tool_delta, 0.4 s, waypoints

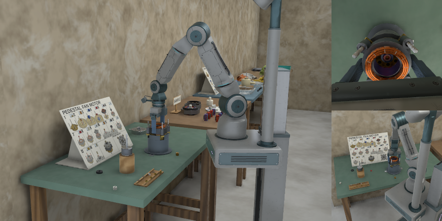R -35 507 1936, -1 100 1, 39 0 92, 96. Base. Camera 1450, 0 21 98, 100 -1 0

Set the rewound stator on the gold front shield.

R499500503500500500490 B500500500
